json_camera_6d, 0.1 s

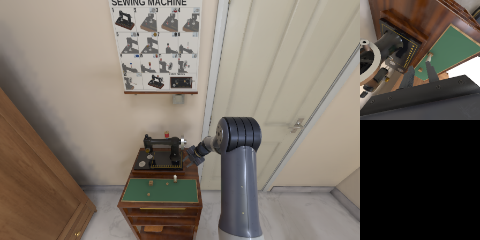R 43 277 778, -53 66 54, 58 74 -33, 32. Base. Head 0 32. Camera 810, 0 -85 -53
{"arm": {"position": [0.043, 0.277, 0.778], "rotation": [0.619, -0.139, 0.773, 0.582, 0.742, -0.333], "gripper": 0.032}, "base": [0.000, 0.000, 0.000], "head": [0.001, 0.558]}

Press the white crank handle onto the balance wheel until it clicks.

{"arm": {"position": [0.025, 0.291, 0.777], "rotation": [0.457, -0.425, 0.782, 0.780, 0.614, -0.121], "gripper": 0.032}, "base": [0.000, 0.000, 0.000], "head": [0.002, 0.559]}
